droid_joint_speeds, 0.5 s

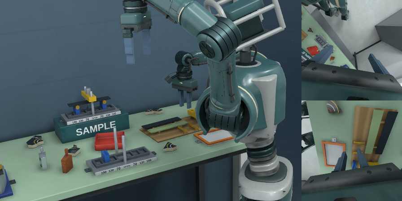R joints 98 79 -93 128 -86 93 -18, 341 -318 1049, 1 -1 -100, 92 -40 1, 32. L joints 9 144 27 88 -29 115 -158, 276 312 1421, 0 0 -100, 0 100 0, 110. Torso joints 454. Base. Camera -195 1411 1688, 36 -88 -32, -93 -36 -6

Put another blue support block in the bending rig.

[-0.11, 0.77, 0.02, 0.03, -0.12, -0.04, -0.13, 0.71, 0.00, 0.00, 0.00, 0.00, 0.00, 0.00, 0.00, 0.00, 0.000, 0.000, 0.000, 0.000]
